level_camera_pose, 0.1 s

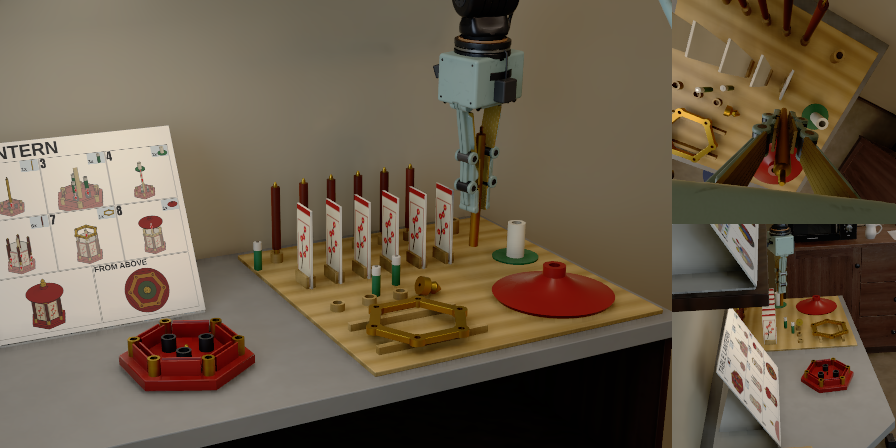R 228 539 1773, -1 100 3, 73 -1 68, 15. Camera 675, 0 31 95, 100 0 0
R557635693499600503573499568015

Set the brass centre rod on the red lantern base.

R547633680500600500545500589000
